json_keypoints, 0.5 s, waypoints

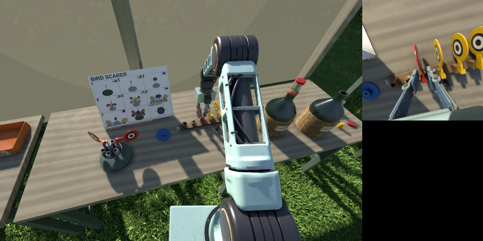R 626 9 66, 0 1 -100, 24 -97 -1, 26. Base. Camera -4 134 772, 63 0 -77, -1 -100 0
{"arm": {"points": [626.1, 7.5, 185.6, 620.6, 31.0, 65.8, 631.7, -13.6, 65.4]}, "base": [0.0, 0.0, 0.000]}

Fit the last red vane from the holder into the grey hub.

{"arm": {"points": [626.3, 7.5, 185.6, 624.1, 18.4, 65.7, 628.7, -1.1, 65.6]}, "base": [-0.3, 0.1, 0.000]}
